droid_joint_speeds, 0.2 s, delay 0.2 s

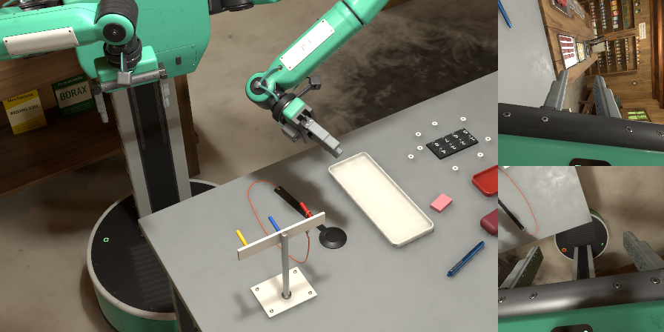R joints 125 29 -94 101 -57 97 -108, 495 -84 445, 0 0 -100, 0 -100 0, 110. L joints 118 44 -136 135 16 -101 12, 582 301 281, 88 43 -18, 33 -29 90, 35. Torso joints 670. Camera 1731 -191 1499, -68 18 -71, 31 95 -5

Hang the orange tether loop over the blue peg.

[0.00, 0.00, 0.00, 0.00, 0.00, 0.00, 0.00, 0.00, -0.48, 0.31, -0.13, -0.14, -1.48, 0.44, -0.75, 0.84, -0.001]
